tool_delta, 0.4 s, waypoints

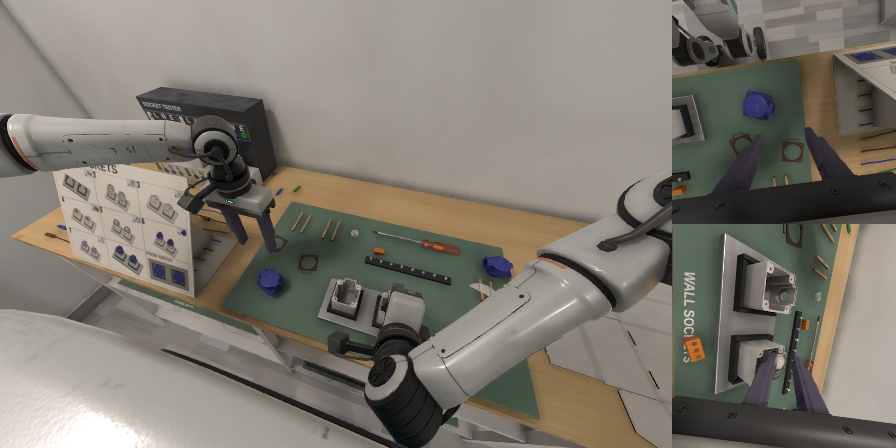R 129 462 213, 23 64 73, 19 -76 61, 28. L -191 430 336, 0 100 0, -95 0 30, 68. Base. Camera 545, 0 74 68, 100 0 0

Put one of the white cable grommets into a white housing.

R499500503509499501500 B500500500
